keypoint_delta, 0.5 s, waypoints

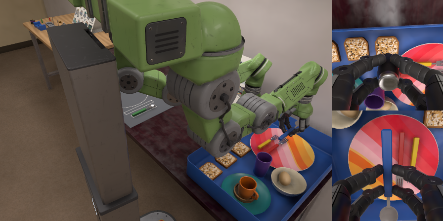R 500 676 766, 0 100 0, -63 0 78, 9, tips 18 -12 147, 18 13 146, -18 13 146, -18 -12 146. L 323 663 806, 0 100 0, 82 0 58, 5, tips 19 11 145, 18 -10 145, -18 -10 145, -18 11 145. Base. Camera 823, 0 60 80, 100 0 0

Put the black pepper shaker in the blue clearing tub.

R504534495494500507505499493t500512495i500484493m500484493r500516493 L504526494495501497503501503t499492496i500511495m500512495r500487494 B500500500
